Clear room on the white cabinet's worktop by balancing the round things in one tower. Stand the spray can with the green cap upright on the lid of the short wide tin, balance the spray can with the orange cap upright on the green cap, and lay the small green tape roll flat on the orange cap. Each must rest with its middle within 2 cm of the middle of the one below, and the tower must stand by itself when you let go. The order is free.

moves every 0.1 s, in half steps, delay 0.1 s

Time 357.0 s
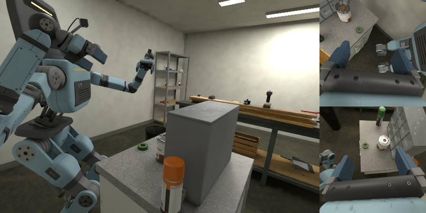C512 R440495404563551558576472442094e375559344 L472499528487559420401492510094e436540625

hold
L509508495500498500500
L526520488500494500500
L548538477499486498500
L567556467497476497500
L578564462497470497500
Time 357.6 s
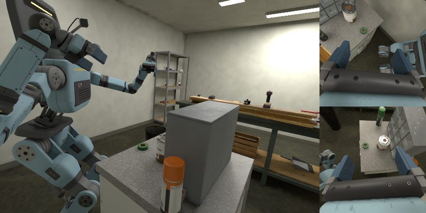C512 R440495404563551558576472442094e375559344 L480505524494559419400493502094e436542623

L582566461499466496500
L582566461498464494500
L581564463496464495500
L580562466496462495500
L578562466498460494500
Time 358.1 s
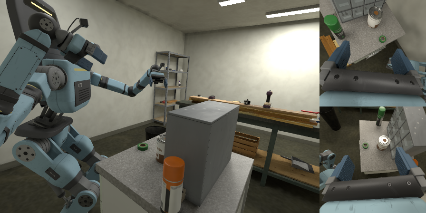C512 R440495404563551558576472442094e375559344 L502523514522557421404496471094e437548617

L575562465498462494500e504524463
L576560467496462495500e504526457
L578562466496462495500
L580564466498462494500
L580564466498462494500
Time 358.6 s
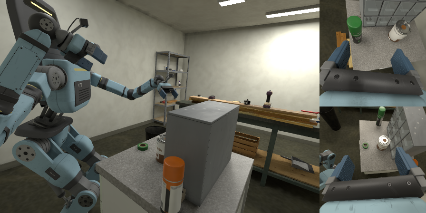C512 R440495404563552558576472442094e375559344 L523540505551553432421498439094e438554606

L579564464498464494500
L576562467498468494500
L570558469497472497500
L555546475497480497500
L539532482499488498500
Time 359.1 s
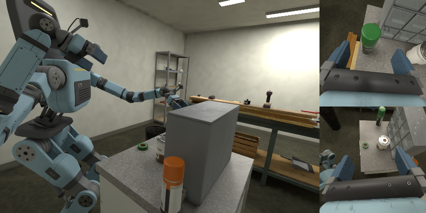C512 R440495404563552558576472442094e375559344 L544556496570550449441499419094e441557588

L521516492499492498500
L508504498
hold
L500500500
hold
L503508497
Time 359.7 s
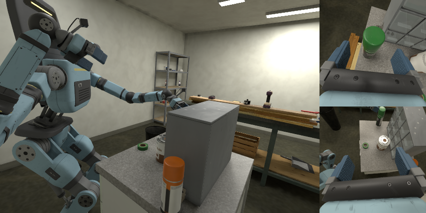C512 R440495404563551558576472442094e375559344 L548560494573549452445500416094e441557582

L510522491
L518544484
L525564478
L529572477
L529570477
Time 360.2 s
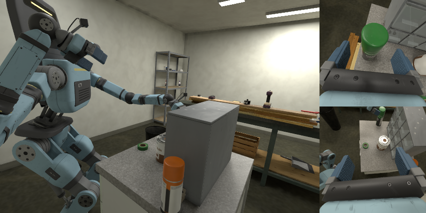C512 R440495404563551558576472442094e375559344 L552569491573549452445500416094e441557576

L525558480
L522542483
L521526487
L518516490
L510510493
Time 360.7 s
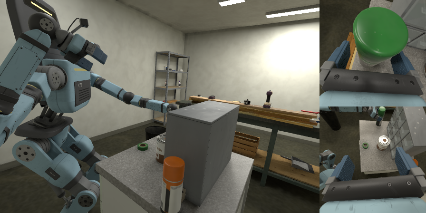C512 R440495404563552558576472442094e375559344 L559583486573549452445500416094e440554561

hold
hold
L501500502500500500460
L500500500500500500460
L500500500500500500460
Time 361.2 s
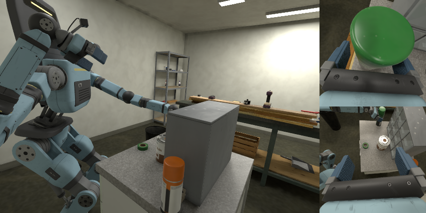C512 R440495404563551558576472442094e375559344 L560584485573549452445500416094e441552558

L500500500500500500460
L500500500500500500490
L500500500502500499490
L500500500502500499490
L500500500500500500500
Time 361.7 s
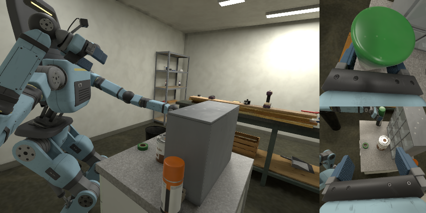C512 R440495404563551558576472442094e375559344 L560584485573549452445500416065e441552558

hold
hold
hold
L500480500
L499458498
L493430492500504500500
